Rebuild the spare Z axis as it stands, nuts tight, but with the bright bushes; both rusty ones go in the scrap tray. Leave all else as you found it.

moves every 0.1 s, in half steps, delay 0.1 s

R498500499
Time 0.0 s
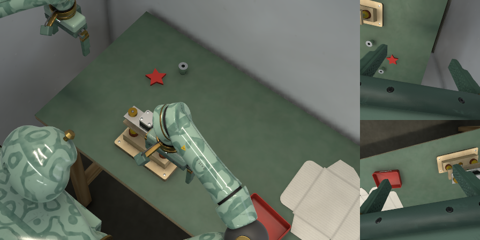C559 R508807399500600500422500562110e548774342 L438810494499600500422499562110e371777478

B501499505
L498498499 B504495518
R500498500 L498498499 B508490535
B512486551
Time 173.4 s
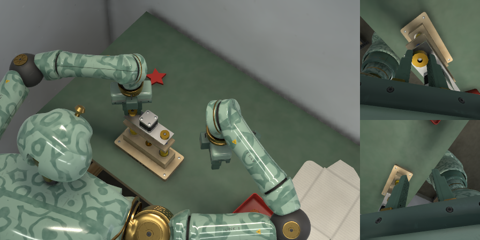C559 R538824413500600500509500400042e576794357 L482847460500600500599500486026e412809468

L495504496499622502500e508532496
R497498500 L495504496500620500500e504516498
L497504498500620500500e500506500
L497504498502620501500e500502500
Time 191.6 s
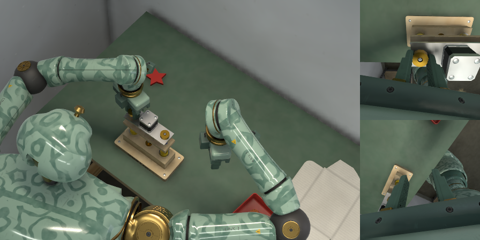C559 R537824413500600500509500400042e576794357 L482848460500600500555500417025e413814467

L498502499500616500510e500500500
L498502499500574500500
L498502499500528500500
hold
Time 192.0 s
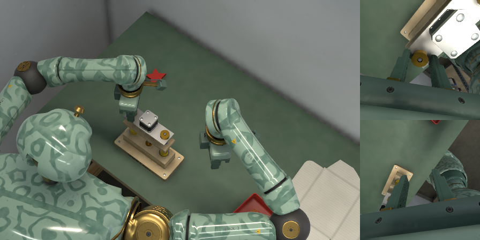C559 R537824413500600500509500400042e576794357 L481848460500600500481500402035e413815467

L498498499502492501500
L498498499500450500500
L500498500500404500500
L500498500500382500500
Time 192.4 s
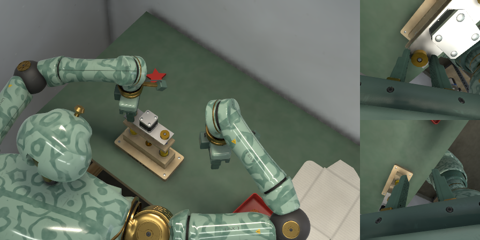C559 R537824413500600500509500400042e576794357 L481848460500600500504500400035e412810468

L500498500501378498500
L500498500501378498500
L500498500500376500500
L498498499498376499500
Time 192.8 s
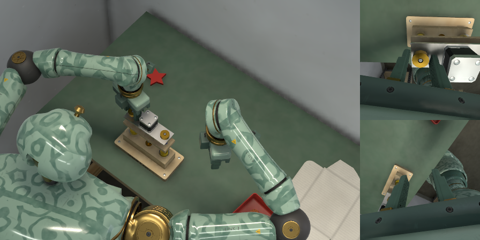C559 R537824413500600500509500400042e576794357 L481848460500600500580500440035e410800469

L498498499501376498500
L500498500500378500500
L500498500500378500500
L500498500498378499500
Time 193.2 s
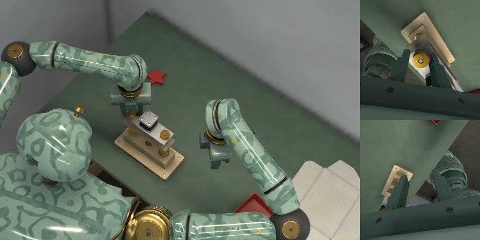C559 R537824413500600500509500400042e576794357 L481848460500600500597500526035e410789467

L498498499500378497500
L498498499500378500500
L501498498500378500500
L501498498498376499500
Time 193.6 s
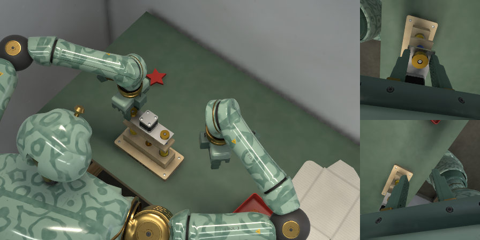C559 R537824413500600500509500400042e576794357 L481848460500600500550500586035e410782465

L500498500498378499500
L498498499498378499500
L500498500501378498500
L500498500500376500500e505480486
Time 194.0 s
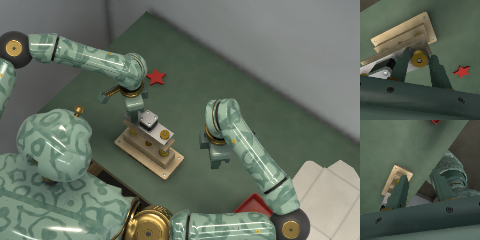C559 R537824413500600500509500400042e576794357 L481848460500600500454500589035e412770458

L498498499498376499500e502496497
L498500499498378499500e499502502
L498500499500378500500e500500500
L501498498500378500500e497500500
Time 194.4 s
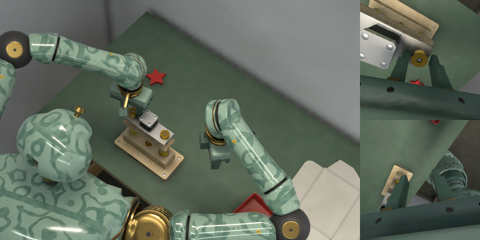C559 R537824413500600500509500400042e576794357 L481848460500600500402500519035e413770458

L501498498500386497465
L500500500500426497500e502488491
L498498499500472500500
hold
